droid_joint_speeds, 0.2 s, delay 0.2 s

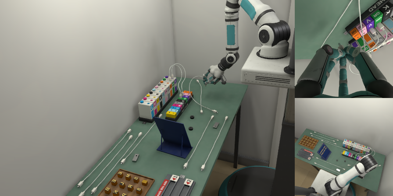R joints 39 51 134 -36 -46 -2, 468 -190 931, 67 0 -74, 74 -4 67, 4, tips 0 -8 141, 12 -4 149, 9 7 144, -8 7 143, -12 -4 149. Torso joints 866. Base. Camera -80 1467 1775, 46 -75 -48, -87 -48 -10

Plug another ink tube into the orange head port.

[-0.42, 0.38, -0.43, 0.38, -0.36, -0.08, 1.00, 0.000, 0.000, 0.000, 0.000, 0.000, 0.000, 0.000, 0.000, 0.000, 0.000, 0.000, 0.000, 0.000, 0.000, 0.000, 0.000, 0.000, 0.000, 0.00]
